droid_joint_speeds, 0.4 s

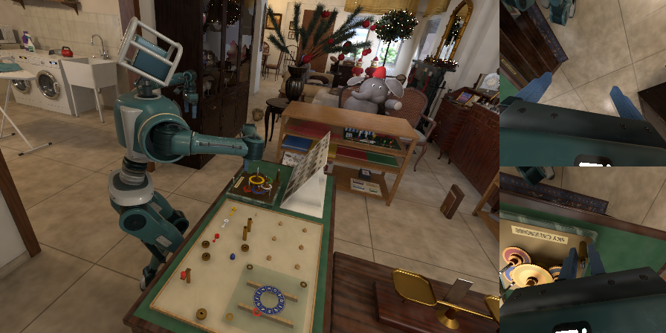R joints 85 21 -95 90 -95 83 -92, 471 -53 67, 0 0 -100, 33 94 0, 21. L joints 140 88 -117 128 -74 107 -133, 300 360 242, -1 0 -100, -9 100 0, 110. Torso joints 366. Base. Camera -107 -1097 714, 44 76 -47, 89 -46 9

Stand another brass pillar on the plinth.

[0.02, 0.00, 0.01, 0.01, 0.01, 0.02, 0.00, 0.73, 0.00, 0.00, 0.00, 0.00, 0.00, 0.00, 0.00, 0.00, 0.000, 0.000, 0.000, 0.000]
